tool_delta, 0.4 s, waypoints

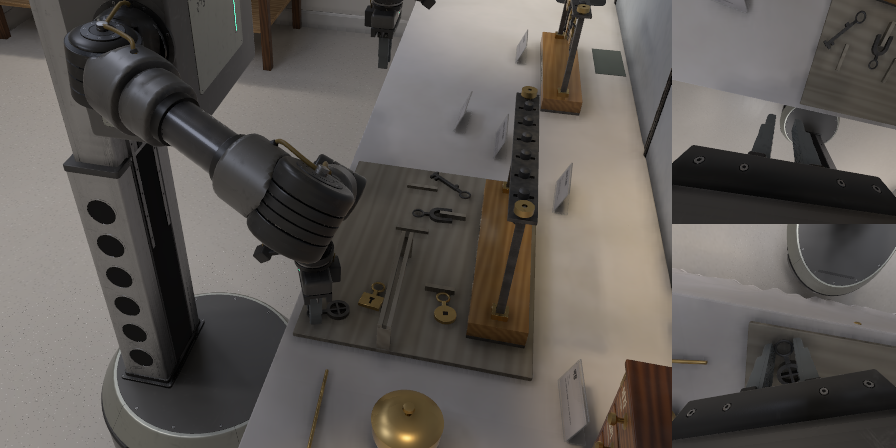R -34 885 833, 0 100 0, -17 0 98, 27. L 110 666 1378, 0 100 0, -23 0 -97, 24. Base. Camera 1647, 0 64 77, 100 -1 0

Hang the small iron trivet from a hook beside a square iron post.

R500500460500500498498 L501500500500500499500 B500500500
